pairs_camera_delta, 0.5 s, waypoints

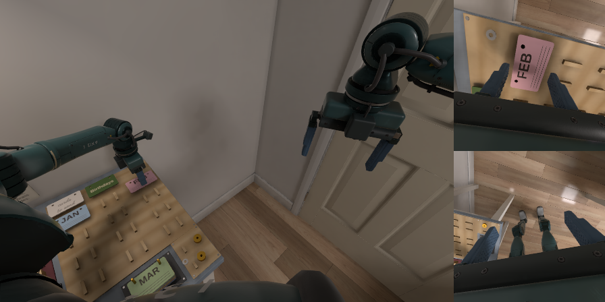R 219 10 418, 0 73 68, 94 24 -25, 110. L -318 89 762, 1 73 68, 65 52 -56, 65. Base. Head 20 43. Camera 628, 0 -73 -68

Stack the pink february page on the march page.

R: position x=+0 y=+0 z=+0 | L: position x=+1 y=+16 z=+15 rotation rx=+0.0 ry=-0.3 rz=+0.3 | base forward=+0 left=+0 turn_left=+0.0 | head pan=-0.1 tilt=+0.0
